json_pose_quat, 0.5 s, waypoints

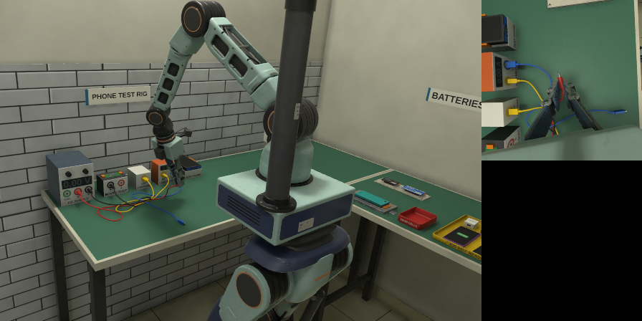R 518 16 80, 8 -34 -94, -98 -20 -1, 10. Base. Camera -620 714 657, 71 -61 -34, -63 -77 8
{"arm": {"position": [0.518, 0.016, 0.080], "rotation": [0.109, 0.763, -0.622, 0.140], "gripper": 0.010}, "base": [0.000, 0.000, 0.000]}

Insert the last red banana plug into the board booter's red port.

{"arm": {"position": [0.547, 0.083, 0.099], "rotation": [0.067, 0.909, -0.377, 0.166], "gripper": 0.000}}
